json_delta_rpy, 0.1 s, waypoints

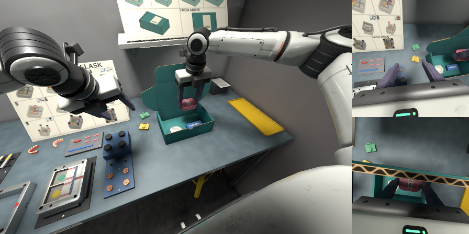R 532 -252 917, 14 0 -99, -4 -100 0, 74. L 516 34 975, 48 -21 -85, -5 -98 21, 80. Base. Head -22 44. Camera 146 -31 1253, 67 -27 -69, -38 -93 0

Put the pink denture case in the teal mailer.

{"right": {"position": {"x": -0.2, "y": -0.2, "z": -6.0}, "rotation": {"roll": 0.1, "pitch": -0.1, "yaw": -0.1}, "grip": 0.53}, "left": {"position": {"x": 0.0, "y": -0.1, "z": 0.2}, "rotation": {"roll": 0.5, "pitch": 0.5, "yaw": 0.5}}, "base": {"forward": -0.4, "left": 0.1, "turn_left": 0.0}, "head": {"pan": 0.4, "tilt": -0.6}}
